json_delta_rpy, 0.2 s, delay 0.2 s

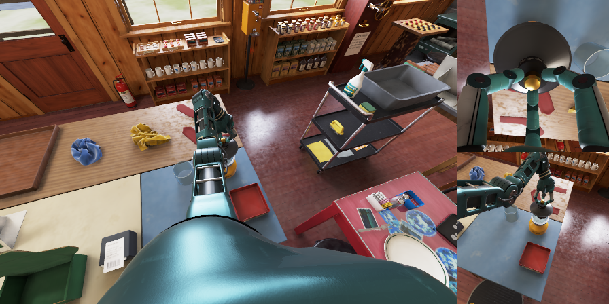R 604 -157 1080, 0 0 -100, 34 94 0, 30, tips 0 -24 151, 20 12 151, -20 12 151. Camera 100 -22 1710, 55 -18 -81, -31 -95 0

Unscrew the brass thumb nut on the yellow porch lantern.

{"arm": {"position": {"x": -0.6, "y": -0.4, "z": -0.6}, "rotation": {"roll": -0.1, "pitch": -0.1, "yaw": -4.2}, "grip": 0.23, "thumb": {"thumb_x": 0.0, "thumb_y": -1.0, "thumb_z": 0.7}, "middle": {"middle_x": -1.0, "middle_y": 0.9, "middle_z": 0.7}}}
